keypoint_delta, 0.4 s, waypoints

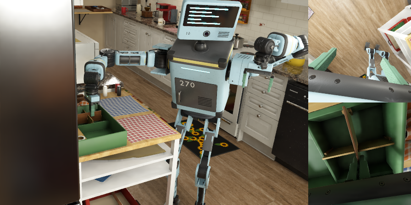R -297 782 1652, 0 100 0, -51 0 86, 3. L 532 523 1512, 0 100 0, -93 0 37, 110. Base. Camera 848, 2 39 92, 100 -6 0

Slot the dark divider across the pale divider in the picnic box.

R500510500498500504502500496 L500500500 B500500500
